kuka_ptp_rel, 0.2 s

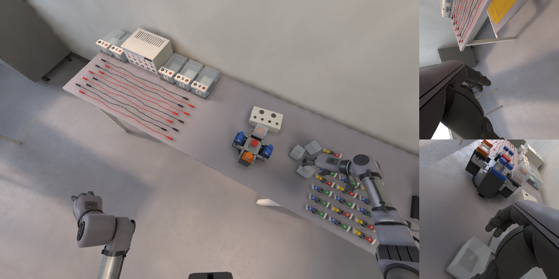R joints -5 49 74 89 -64 -80, 361 -526 94, -1 -1 -100, 60 80 -1, 73, tips 15 2 124, 24 91 126, 5 91 126, -11 40 66, -27 38 59. L joints -40 15 137 -35 -85 0, 189 449 262, -34 69 -63, -94 -21 27, 96, tips 15 12 123, 26 -105 124, 5 -106 125, -16 -106 122, -40 -102 103. Torso joints 649. Base. Camera 216 -2 916, 36 -1 -93, -3 -100 0

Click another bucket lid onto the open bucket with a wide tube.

R: PTP_REL {A1 0.62, A2 -1.41, A3 -1.95, A4 -0.44, A5 1.01, A6 -0.07}
R: GRIP(73.7)
L: PTP_REL {A1 -0.04, A2 0.05, A3 0.01, A4 0.02, A5 -0.01, A6 0.04}
